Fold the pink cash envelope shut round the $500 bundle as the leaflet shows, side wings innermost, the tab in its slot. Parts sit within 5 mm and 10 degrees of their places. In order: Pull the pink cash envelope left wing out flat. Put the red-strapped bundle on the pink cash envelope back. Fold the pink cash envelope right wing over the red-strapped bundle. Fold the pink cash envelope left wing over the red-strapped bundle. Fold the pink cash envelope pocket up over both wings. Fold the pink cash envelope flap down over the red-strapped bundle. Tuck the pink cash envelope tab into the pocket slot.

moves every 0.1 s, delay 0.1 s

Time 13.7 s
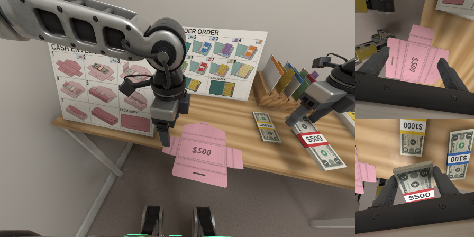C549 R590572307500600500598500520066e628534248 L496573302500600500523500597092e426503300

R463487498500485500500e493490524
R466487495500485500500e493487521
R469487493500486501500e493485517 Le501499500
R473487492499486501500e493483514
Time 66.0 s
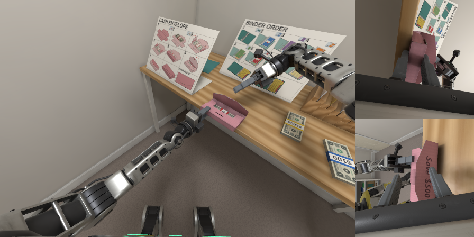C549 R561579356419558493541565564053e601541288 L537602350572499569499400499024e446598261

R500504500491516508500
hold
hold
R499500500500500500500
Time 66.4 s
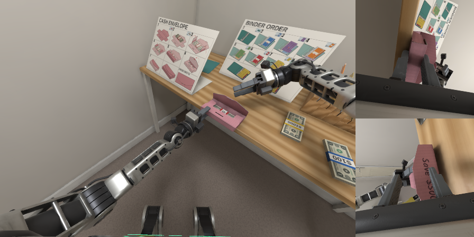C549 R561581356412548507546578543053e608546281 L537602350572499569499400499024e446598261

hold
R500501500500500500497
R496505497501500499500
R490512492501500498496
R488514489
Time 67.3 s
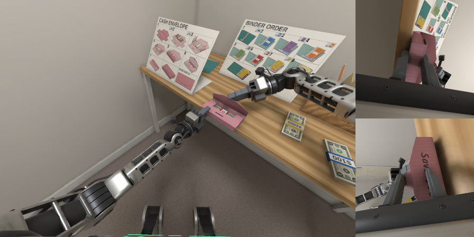C549 R556587352413549508548576544041e611548277 L537602350572499569499400499024e446598261

R500504499511500487491
R499502499515499483500
R500501500519500480492
R500501500521500478500
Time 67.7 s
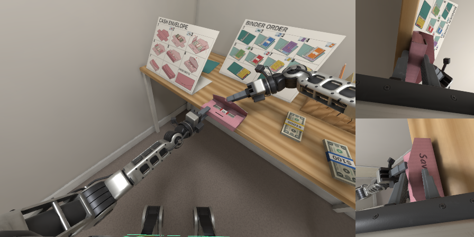C549 R556589352423562516559559555027e614545273 L537602350572499569499400499024e446598261

R501501500522500476492
R501500501523500475500
R500500499523500475495
R500498500522500477500
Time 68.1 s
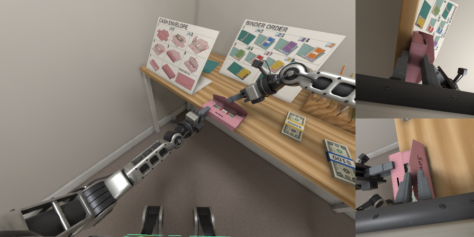C549 R556589352449576540573514567012e620538268 L537602350572499569499400500024e446598261

R499499500519499480500
R500498501513499487495
R501499501506500494500
R500501500
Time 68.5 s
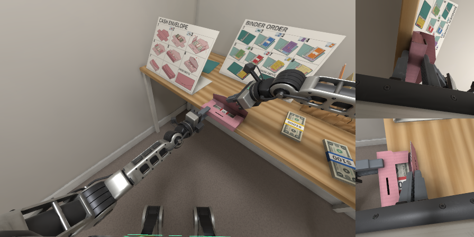C549 R556588352470573561571474566002e621537266 L537602350572499569499400500024e446598261

hold
hold
R500501500499500500540
R500501500499500500540
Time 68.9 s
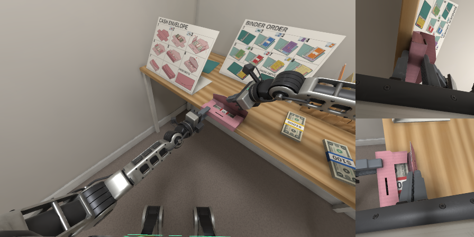C549 R556588352471573562570472565002e621537266 L537602350572499569500400500024e446598261

R500501500499500500540
R500500500500500500514
R500499500
hold
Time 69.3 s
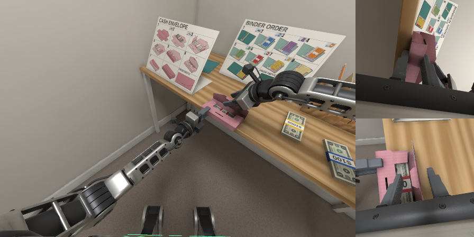C549 R556588352471573562570472566046e621537266 L537602350572499569499400499024e446598261

R500496500
R497482497
R496471496500497499519
R501475498501485494500e503482498
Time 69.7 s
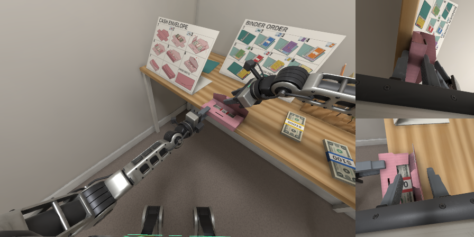C549 R555583351471573562570472566060e621536266 L537602350572499569499400499024e446598261

R509485501502472489500
R514490503503467486500
R515494504503466486500
R515499504503465486500
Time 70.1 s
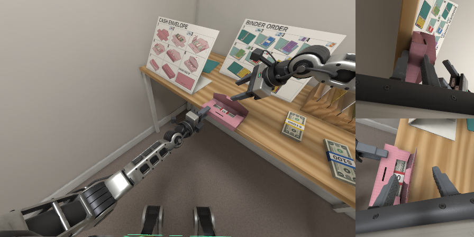C549 R559576351461578550533461586065e622530265 L537601350572499569499400499024e446598261

R515503505504463485500
R515507505504463484500
R514510504503463484500
R512513503503462484500
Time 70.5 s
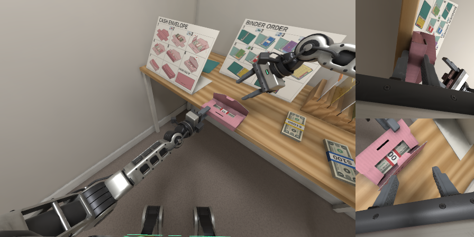C549 R566577353457585531475456586065e619530269 L537601350572499569499400499024e446598261

R510514503504462484500
R507516502504463485500
R505517500503463485500e484497519
R502517499503465485500e485497516
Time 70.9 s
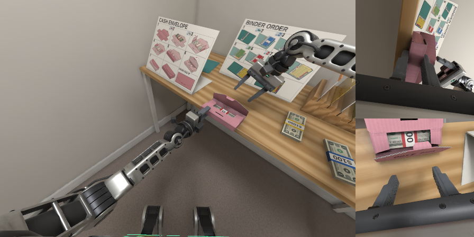C549 R570584354465593513425464555065e613532278 L537601350572499569499400499024e446598261

R500515499503469486500
R495515494502479491500
R488514489
R485514485
